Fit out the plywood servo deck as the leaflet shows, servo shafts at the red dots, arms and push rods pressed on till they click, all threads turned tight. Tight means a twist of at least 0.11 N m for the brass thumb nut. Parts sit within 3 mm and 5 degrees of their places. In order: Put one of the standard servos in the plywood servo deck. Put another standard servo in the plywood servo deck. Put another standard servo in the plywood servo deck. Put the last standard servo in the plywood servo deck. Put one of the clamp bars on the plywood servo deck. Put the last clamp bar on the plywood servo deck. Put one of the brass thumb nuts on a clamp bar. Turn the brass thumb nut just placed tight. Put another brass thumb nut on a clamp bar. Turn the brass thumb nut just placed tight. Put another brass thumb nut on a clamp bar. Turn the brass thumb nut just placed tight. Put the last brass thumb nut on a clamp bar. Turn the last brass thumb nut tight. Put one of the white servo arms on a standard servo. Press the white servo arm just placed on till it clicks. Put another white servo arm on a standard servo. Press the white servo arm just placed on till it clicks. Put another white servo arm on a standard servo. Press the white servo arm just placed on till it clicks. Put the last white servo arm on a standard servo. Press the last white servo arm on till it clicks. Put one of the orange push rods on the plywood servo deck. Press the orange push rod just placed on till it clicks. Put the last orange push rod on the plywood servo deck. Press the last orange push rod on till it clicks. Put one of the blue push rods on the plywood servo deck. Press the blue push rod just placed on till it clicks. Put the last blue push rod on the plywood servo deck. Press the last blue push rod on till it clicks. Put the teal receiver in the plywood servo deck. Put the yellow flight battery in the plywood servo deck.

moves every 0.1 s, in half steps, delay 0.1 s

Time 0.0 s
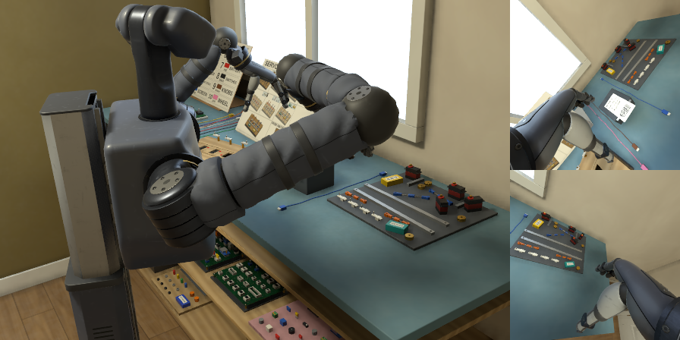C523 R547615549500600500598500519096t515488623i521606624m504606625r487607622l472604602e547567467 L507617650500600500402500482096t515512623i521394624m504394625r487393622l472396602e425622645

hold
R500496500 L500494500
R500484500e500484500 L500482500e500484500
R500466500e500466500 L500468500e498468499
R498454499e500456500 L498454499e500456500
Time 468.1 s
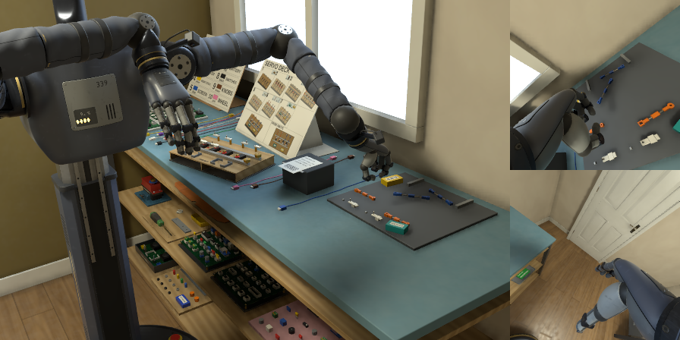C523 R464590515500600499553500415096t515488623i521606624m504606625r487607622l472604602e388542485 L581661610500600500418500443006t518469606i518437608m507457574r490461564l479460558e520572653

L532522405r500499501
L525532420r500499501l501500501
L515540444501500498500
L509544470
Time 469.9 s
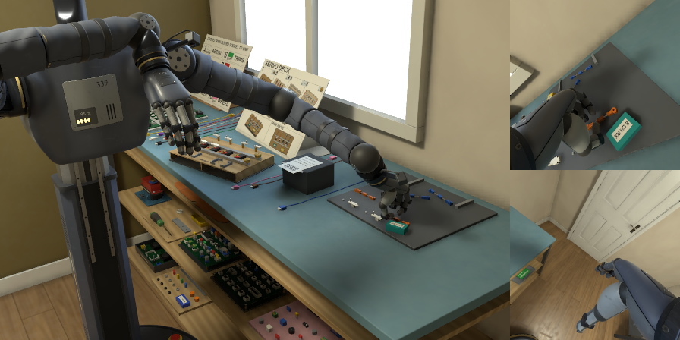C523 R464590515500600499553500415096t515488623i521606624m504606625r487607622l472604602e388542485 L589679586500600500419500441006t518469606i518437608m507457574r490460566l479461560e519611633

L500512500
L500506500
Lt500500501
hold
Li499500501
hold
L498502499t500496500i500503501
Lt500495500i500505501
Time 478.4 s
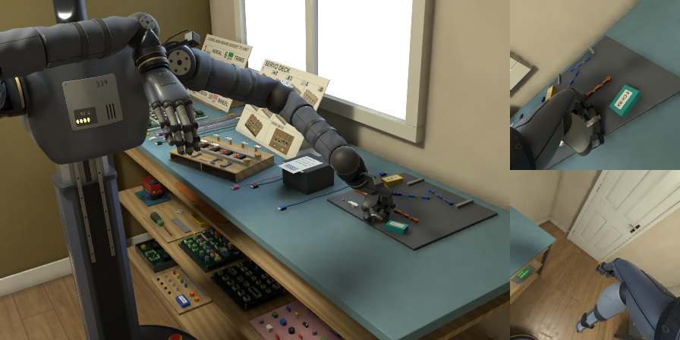C523 R464590515500600499553500415096t515488623i521606624m504606625r487607622l472604602e388542485 L579681588500600500415500448004t517469607i519443608m506457574r490460566l479461559e518608642

Li500502500
Lt500497499i500501499m500500499r500500499
Lt501495498i501502498m500500497r500500497l501500497
hold
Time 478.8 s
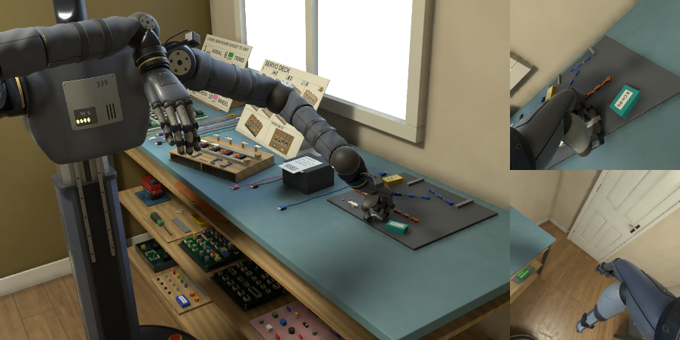C523 R464590515500600499553500415096t515488623i521606624m504606625r487607622l472604602e388542485 L579681588500600500415500448003t517468606i519444607m506457574r490460566l479461559e518608642

Lt500497499i500504499m500500497r500500497
Li500504499m500500497r500500497l500500497
Lm500500497
Lm500500497r500500497
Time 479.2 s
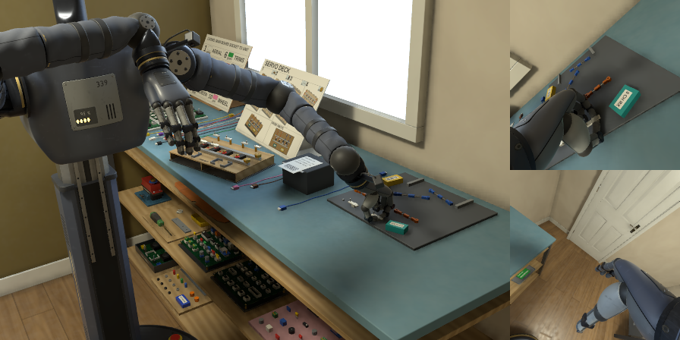C523 R464590515500600499553500415096t515488623i521606624m504606625r487607622l472604602e388542485 L579681588500600500415500448001t518467606i519444607m506456570r490460562l479461556e518609642

Lm500500497r500499497l501499498
L500500500
L500494500m500500497l500499499
L500486500
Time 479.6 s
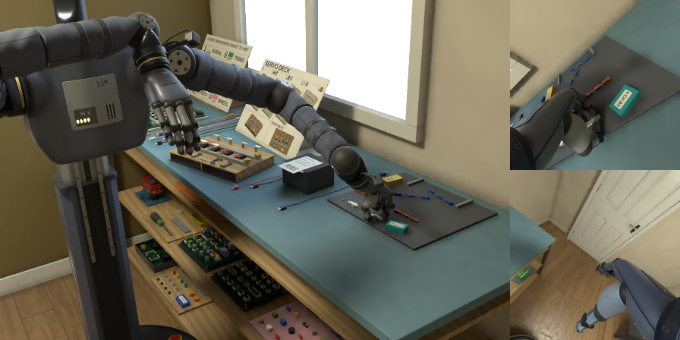C523 R464590515500600499553500415096t515488623i521606624m504606625r487607622l472604602e388542485 L579681588500600500415500448001t518466606i519443608m507456566r490459559l479460553e518608642

L500470500i501505498m500499498r500499499l500499499
L500454500
L502440501500504500500
L505428503500508500500
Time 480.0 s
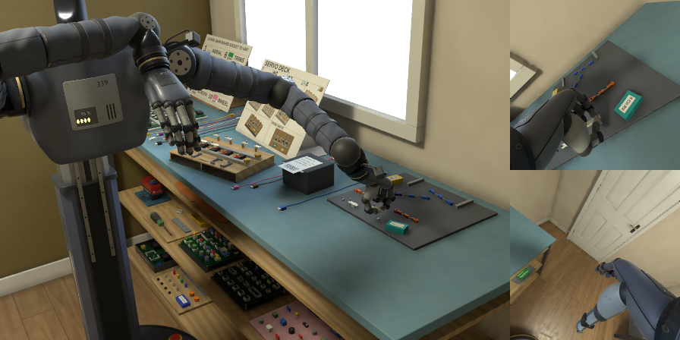C523 R464590515500600499553500415096t515488623i521606624m504606625r487607622l472604602e388542485 L579673588500600500415500448001t518467607i519444608m507456564r490458558l479459552e519605643

L514418508500516500500
L525410517500530500500
L538404526499546502500
L547400531501558503500e500328528
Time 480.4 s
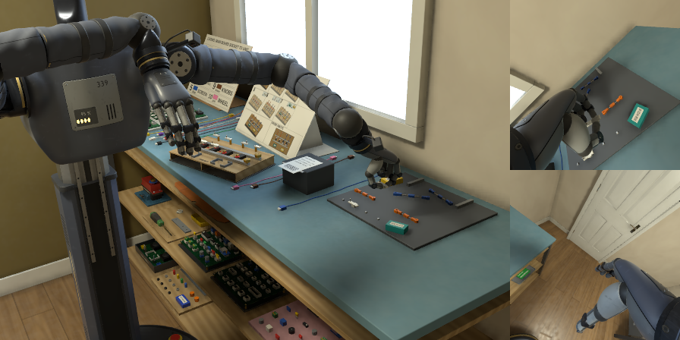C523 R465590515500600499553500415096t515488623i521606624m504606625r487607622l472604602e388542485 L583656590500600500407500464002t518467607i519444608m507456564r490458558l479459552e521591649

L550402530500562500500e487328513
L546412528498558499500e480370506
L538430523498546499500
L529450518498532499500
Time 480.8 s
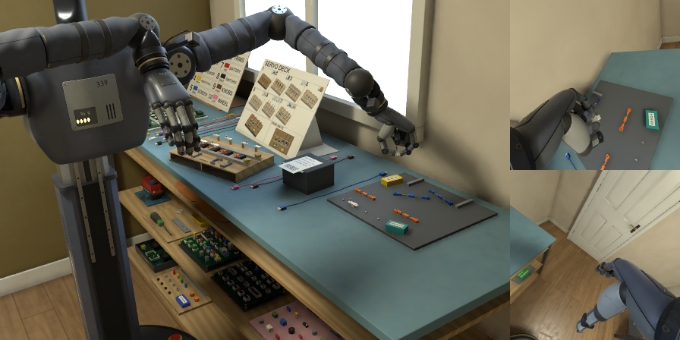C523 R464590515500600499553500415096t515488623i521606624m504606625r487607622l472604602e388542485 L593636596499600500400499506001t518466607i519444608m507456564r490458558l479459552e519559653

L516474512500520500500
L509490505
L502498501
hold
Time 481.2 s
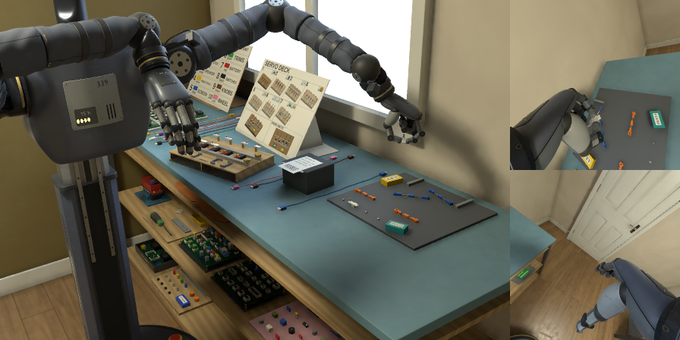C523 R465590515500600499553500415096t515488623i521606624m504606625r487607622l472604602e388542485 L596631598500600500402500518001t518467607i519444608m507456564r490458558l479459552e517553654

hold
hold
hold
B493500500
B481500500
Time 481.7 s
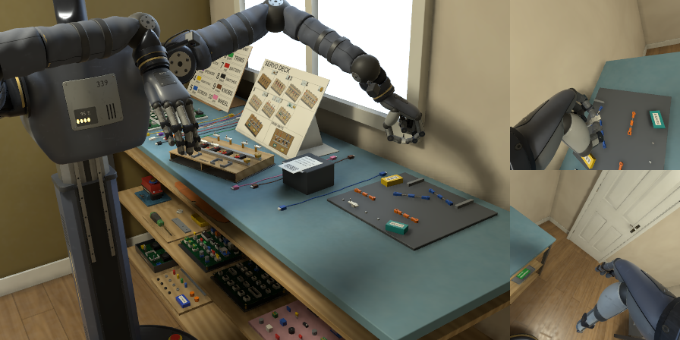C523 R464590515500600499553500415096t515488623i521606624m504606625r487607622l472604602e388542485 L596631598500600500402500518002t518467607i519444608m507456564r490458558l479459552e517553654

B468500500
B456500499
B447500499
B440500499
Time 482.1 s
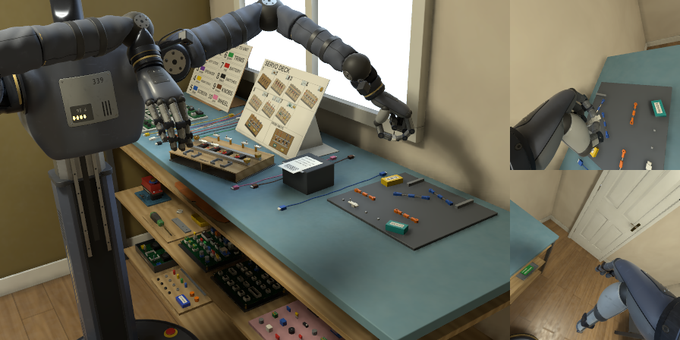C523 R458590525499600500553500415096t515488623i521606624m504606625r487607622l472604602e381542496 L590632608499600501402499518002t518467607i519444608m507456564r490458558l479459552e510553664

B437500499
B437500499
B440500499
B446500500
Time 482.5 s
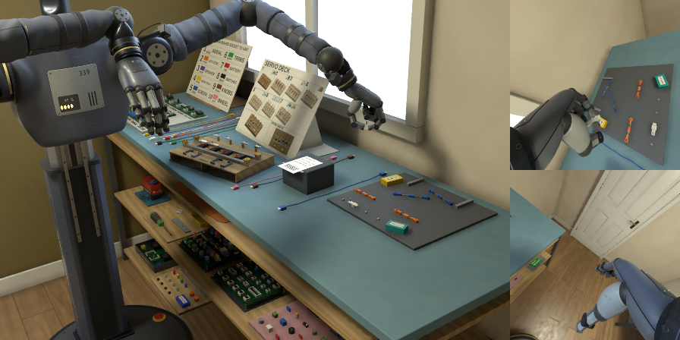C523 R444590548500600499553500415096t515488623i521606624m504606625r487607622l472604602e367542518 L575631631500600500402500518002t518467607i519444608m507456564r490458558l479459552e496553686

B454500500
B465500500
B478500499
hold
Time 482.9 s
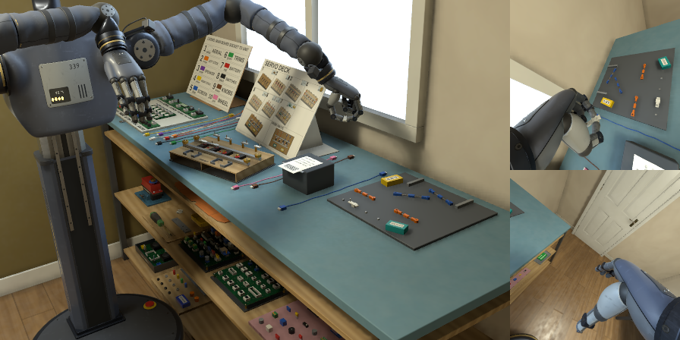C523 R433589565500600499553499415096t515488623i521606624m504606625r487607622l472604602e356542535 L564631648500600500402500518002t518467607i519444608m507456564r490458558l479459552e486553703

hold
hold
hold
hold
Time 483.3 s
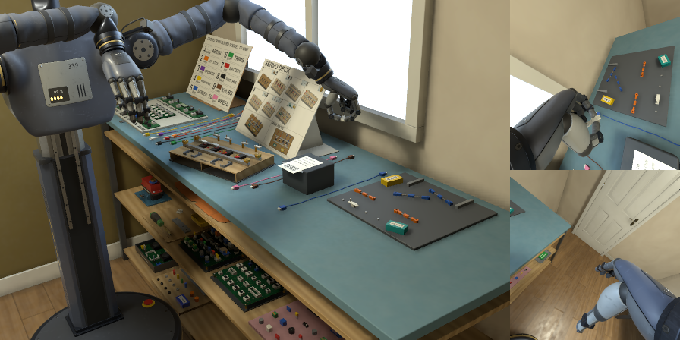C523 R432590566500600500553500415096t515488623i521606624m504606625r487607622l472604602e355542537 L564631648500600500402500518002t518467607i519444608m507456564r490458558l479459552e485553705

hold
hold
hold
hold
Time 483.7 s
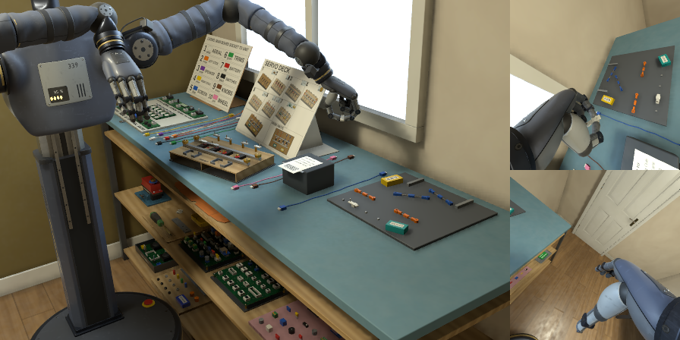C523 R432590566500600499553500415096t515488623i521606624m504606625r487607622l472604602e355542537 L563631649500600500402500518002t518467607i519444608m507456564r490458558l479459552e485553705

hold
L490500508500506500500
L480504518500512500500
L460510527498524499500
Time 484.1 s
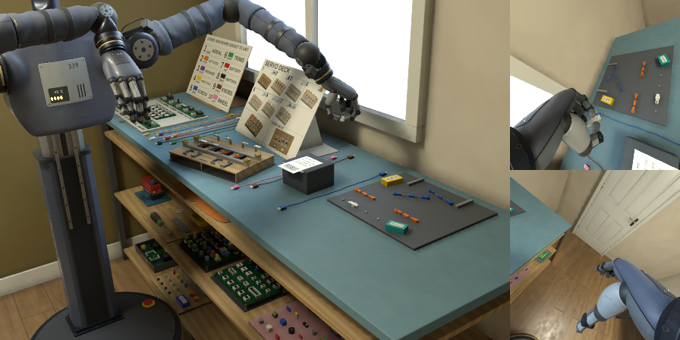C523 R432590566500600499553500415096t515488623i521606624m504606625r487607622l472604602e355542537 L563631649500600500402500520002t518467607i519444608m507456564r490458558l479459552e484552705

L442518535497538501500
L430520542499546502500
L425520543499548502500e454498556
L424522540499550502500e450530575
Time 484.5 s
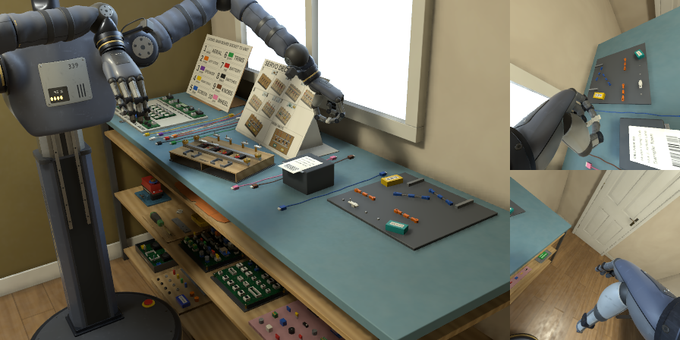C523 R432590566500600500553500415096t515488623i521606624m504606625r487607622l472604602e355542537 L552635656499600500410500544001t518467607i519444608m507456564r490458558l479459552e478544710

L423526538499552502500
L423526535499552502500
L417526536499556502500
L408528540499562502500t499499499i501505496
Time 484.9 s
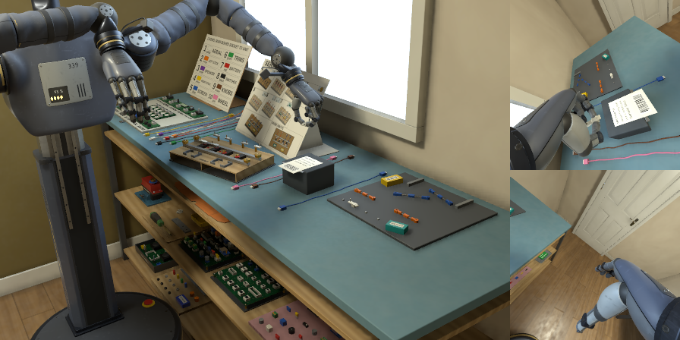C523 R432590566500600499553500415096t515488623i521606624m504606625r487607622l472604602e355542537 L536640665499600499432500573002t518467607i519444608m507456564r490458558l479459552e466551725

L399530544496566502500
L396532544496568502500
L397532547497570501500
L397532547499572502500
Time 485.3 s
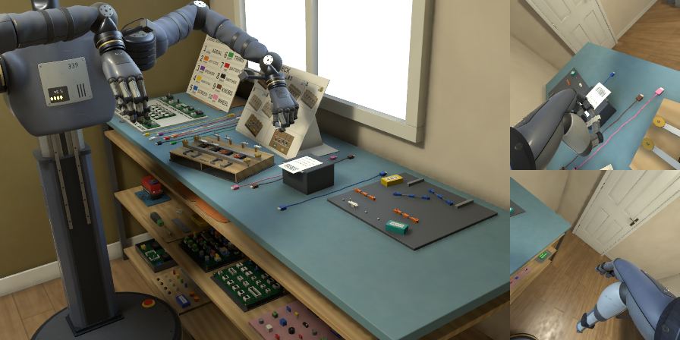C523 R432590566500600500553500415096t515488623i521606624m504606625r487607622l472604602e355542537 L518645673499600498466502594002t517467607i519444607m507456564r490458558l479459552e452564737

L395530549499570502500
L397530550499570502500e469500512
L399530551499568502500e477492507
L401532548499566502500e477494507
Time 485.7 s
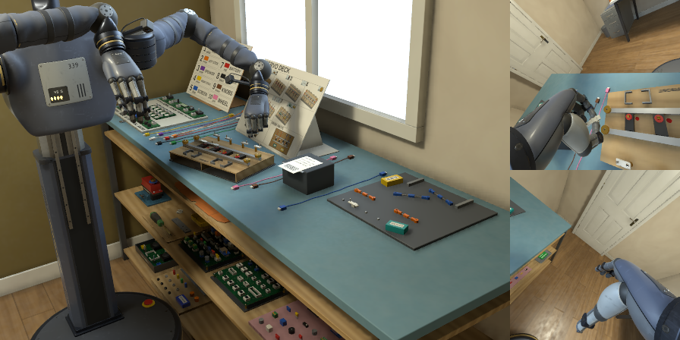C523 R432590566500600499553500415096t515488623i521606624m504606625r487607622l472604602e355542537 L493653684498600497522503597002t517467607i519444607m507456564r490458558l479459552e443569742

L414534541499558502500e482500506
L433534534499548502500e497502501
L455536524500534500500
L476534513502518501500
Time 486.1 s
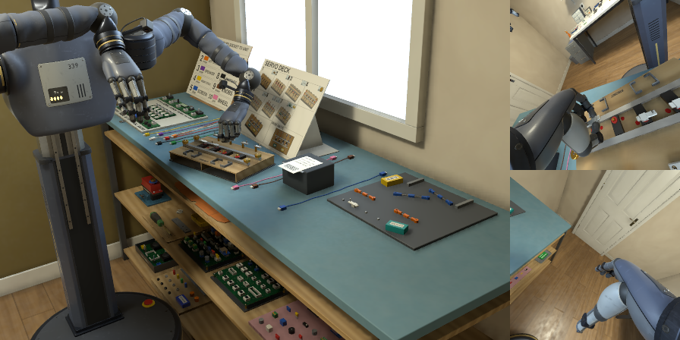C523 R432590566500600499553500415096t515488623i521606624m504606625r487607622l472604602e355542537 L475661693497600496560505580002t517467607i519444607m507456564r490458558l479459552e439569743

L491526506502508501500
L498518503
L499510502
hold
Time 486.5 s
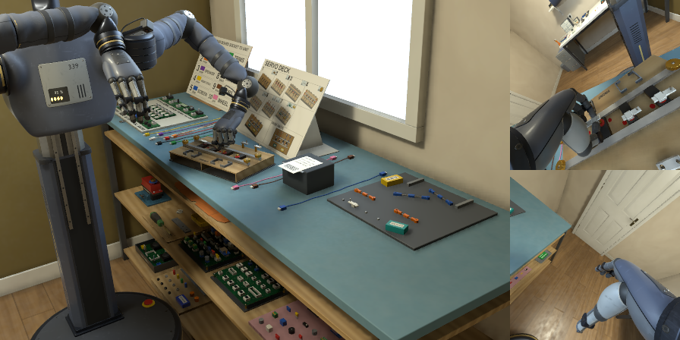C523 R432590566500600499553500415096t515488623i521606624m504606625r487607622l472604602e355542537 L472667695497600497567505574002t517467607i519444607m507456564r490458558l479459552e441570743

hold
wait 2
L500502500499500502500
L498504499500500504500
L498506499500500504500
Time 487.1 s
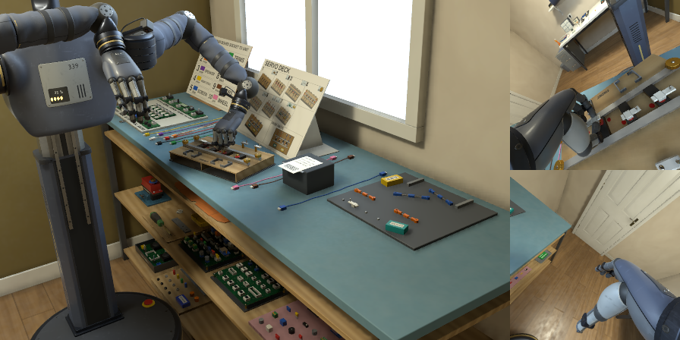C523 R432590566500600499553500415096t515488623i521606624m504606625r487607622l472604602e355542537 L472667695496600497567505574002t517467607i519444607m507456564r490458558l479459552e441571743

L499508497500498504500
L501510498
L500510500501500503500
hold
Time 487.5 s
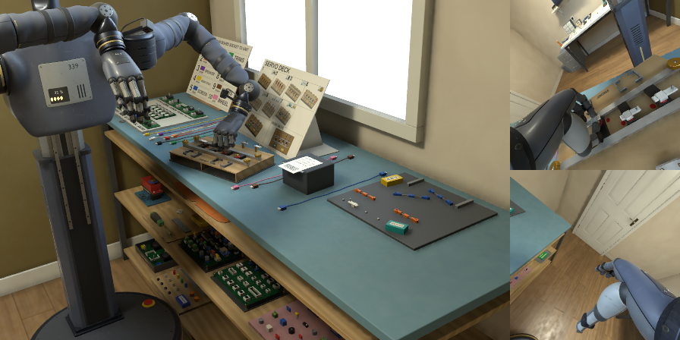C523 R432590566500600499553500415096t515488623i521606624m504606625r487607622l472604602e355542537 L471669694493600496566507575002t517467607i519444607m507456564r490458558l479459552e443572742

L500504500
hold
hold
hold
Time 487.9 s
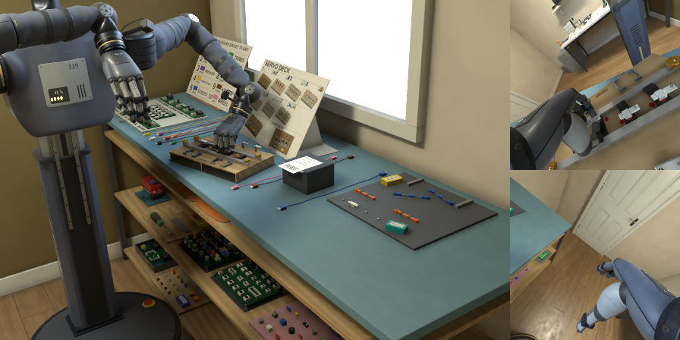C523 R432590566500600499553500415096t515488623i521606624m504606625r487607622l472604602e355542537 L471670694492600497566508574002t517467606i519444607m507456564r490458558l479459552e444573742

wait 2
Li501502499
Lt499500500i500501500
Lt500502500i500499500
Lt500503500i499497500
Lt500504500i499496500
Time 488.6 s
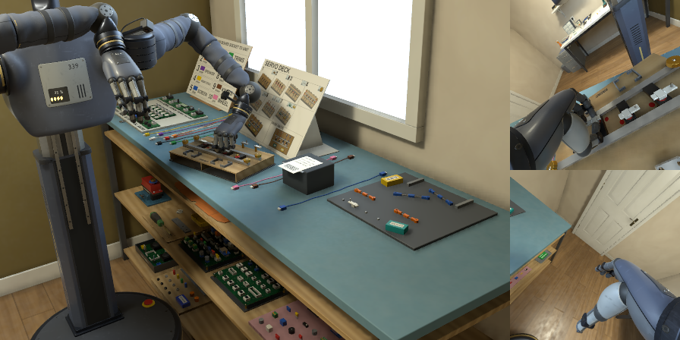C523 R432590566500600499553500415096t515488623i521606624m504606625r487607622l472604602e355542537 L471670694492600497566508574003t517467607i519443608m507456564r490458558l479459552e444573742

Lt500504500i499496500
Lt500501500i499495500m500501504r500500502l500501502
Lm500500506l500501504
L500498500i500498500m500500506r500501506l500501503
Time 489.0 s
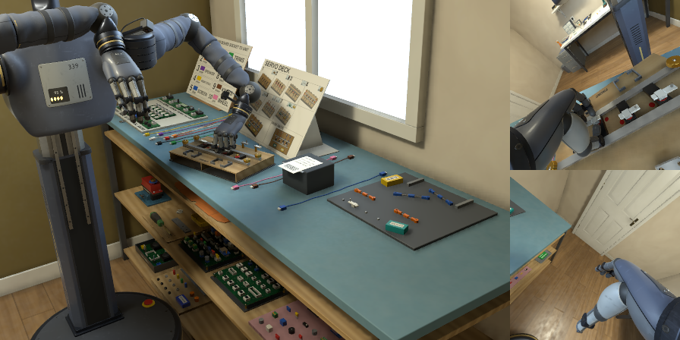C523 R432590566500600499553500415096t515488623i521606624m504606625r487607622l472604602e355542537 L471670694492600497566508574009t517472607i518438608m507456565r490458558l479459552e444573742

L500492500m500500506
L501486503501500498500r500501505l500500502
L504484505502500497500m500500503
L510488511502500492500
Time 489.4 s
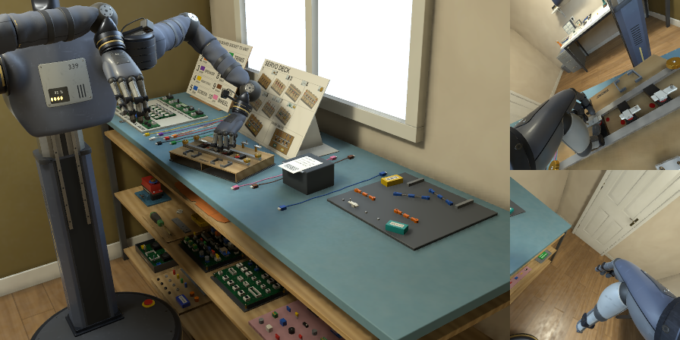C523 R432590566500600499553500415096t515488623i521606624m504606625r487607622l472604602e355542537 L472668695493600497566507574009t517471606i518436608m507456573r490459564l478460556e443572742

L516494517503500490500l500500502
L516504517503500490500r500500501
L510514511
L502518504501500498500
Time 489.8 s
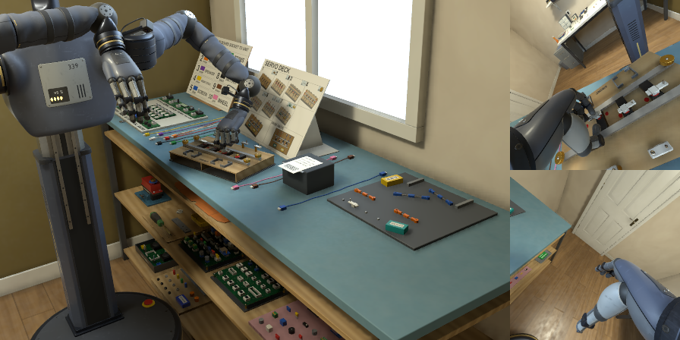C523 R432590566500600499553500415096t515488623i521606624m504606625r487607622l472604602e355542537 L475667698499600499567501574009t517471606i518436608m507456574r490460566l478460558e441570742

L502520501l501501501
L502524504i499499502
L504524505i499498504
hold
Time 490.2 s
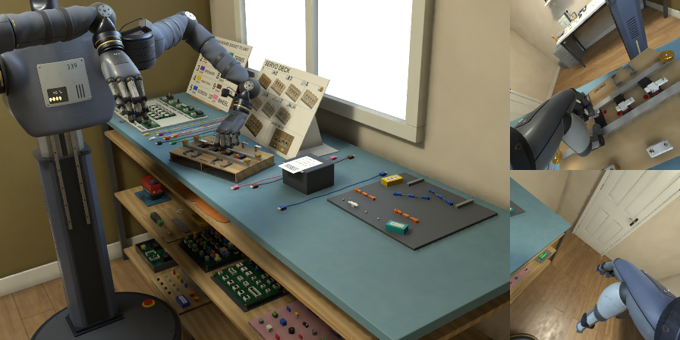C523 R431590566500600500553500415096t515488623i521606624m504606625r487607622l472604602e355542537 L474669697499600499567501574008t517471606i519438604m507456574r490460566l479461559e442572742

L505522508i498496507
hold
Li498495508
Li498494509
Li498493510
Li497492511
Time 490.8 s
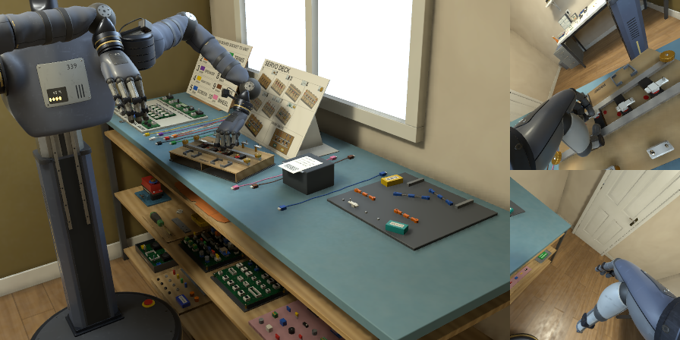C523 R431590566500600500553500415096t515488623i521606624m504606625r487607622l472604602e355542537 L474669697498600499567502574008t517471606i519439604m507456574r490460566l479461560e443572742

hold
Li497491510
L506524506i497490509
L506518506
L504508505i497489509
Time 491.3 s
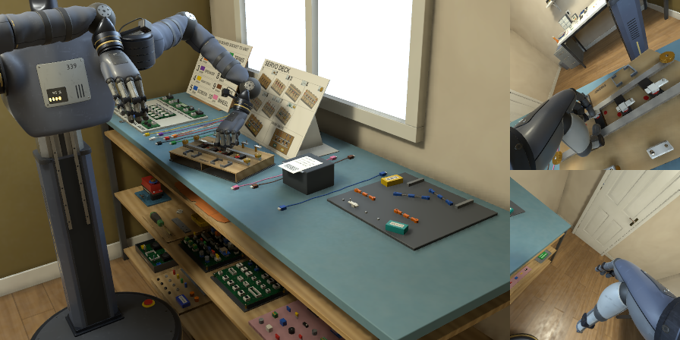C523 R431590566500600500553500415096t515488623i521606624m504606625r487607622l472604602e355542537 L474669697498600498567502574008t517471606i518439606m507456574r490460566l479461560e443572742

L502494501501498498500
L506476490500492500500i497489507
L515460476499484502500i498490505
L531452460500470500500i500501497
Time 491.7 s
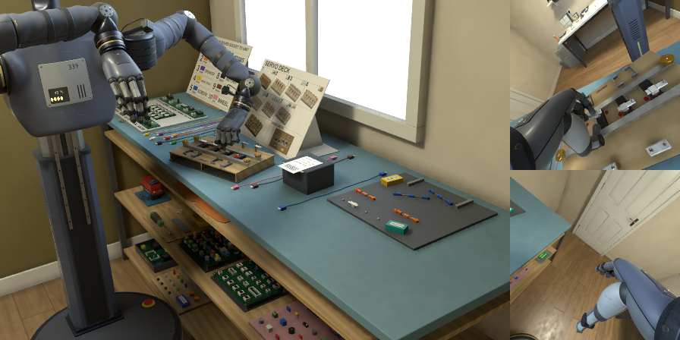C523 R432590566500600499553500415096t515488623i521606624m504606625r487607622l472604602e355542537 L475666697498600498565502576012t517471606i516430614m507456574r490460566l479461560e441570743

L549452443502454501500i502507494
L564456429502442501500i502508494
L575464419500434500500
L581468413500430500500
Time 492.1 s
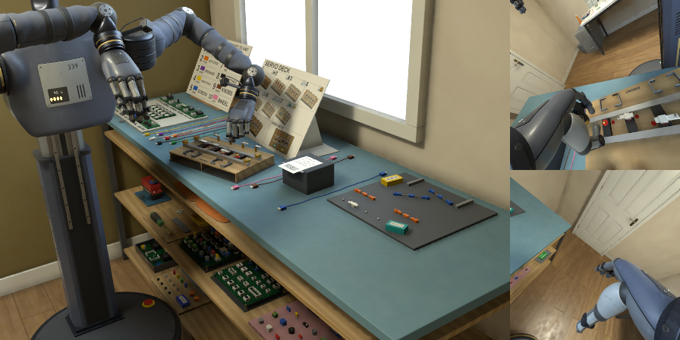C523 R432590566500600499553500415096t515488623i521606624m504606625r487607622l472604602e355542537 L485656686498600499538502592011t517471606i517434609m507456574r490460566l479461560e442567742

L582468412501428498500i500501499
L580468415501428498500
L575470419501432498500
L568474427501440498500
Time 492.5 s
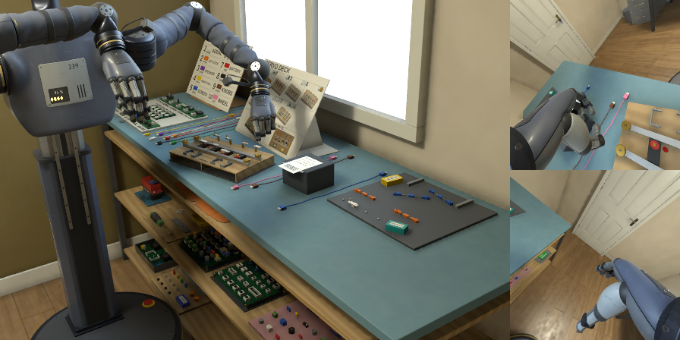C523 R432590566500600499553500415096t515488623i521606624m504606625r487607622l472604602e355542537 L502649667498600499487501599009t517470607i518436608m507456574r490460566l479461560e452562738

L551482442501454498500
L536486456499466497500
L531488465499472497500e538460457
L530488467500472500500e537462455
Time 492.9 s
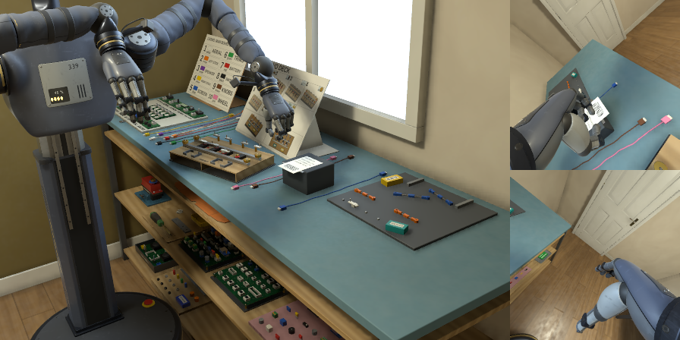C523 R432590566500600499553500415096t515488623i521606624m504606625r487607622l472604602e355542537 L514644655499600500453500588009t517471606i518436608m507456574r490460566l479461560e464550727

L531488468500472500500e535462451
L531490465500472500500e529478459
L533488461500470500500
L534484462498468499500
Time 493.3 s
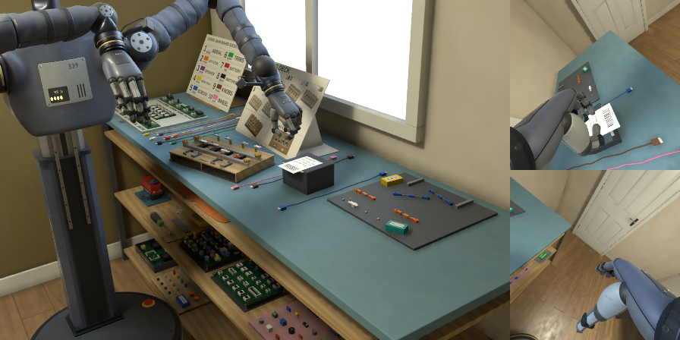C523 R432590566500600499553500415096t515488623i521606624m504606625r487607622l472604602e355542537 L520642647499600500436499577009t517471606i518436608m507456574r490460566l479461560e471543717

L535484465498468499500
L541484459500464500500
L559478438501448498500
L574472421501436498500
